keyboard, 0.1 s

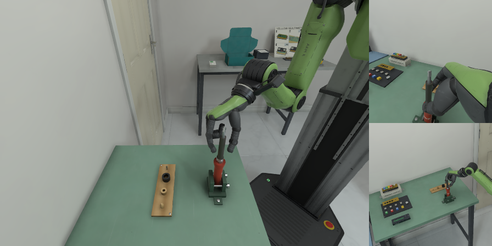R 90 304 319, -2 85 -53, -99 -7 -8, 16, tips 14 25 125, 15 69 125, 6 43 71, -10 40 64. Base. Camera 473, -1 57 82, 100 2 0

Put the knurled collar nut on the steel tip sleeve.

> r1 w1 x1 ring 0 0 1
